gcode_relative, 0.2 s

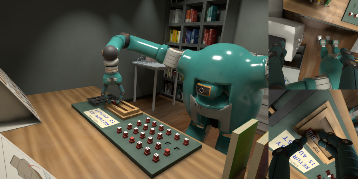R 415 -375 64, -8 4 -100, -72 69 8, 25, tips 0 -23 145, 12 20 147, -12 19 146. L 329 277 322, 0 -1 -100, -1 -100 1, 126, tips 0 75 145, 12 -74 147, -12 -74 147. Base. Camera 1002 219 376, -75 -60 -29, -63 77 4

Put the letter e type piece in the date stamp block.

T1 G91 G1 X0.1 Y0.6 Z11.8 A0.0 B0.0 C0.0 S29.6
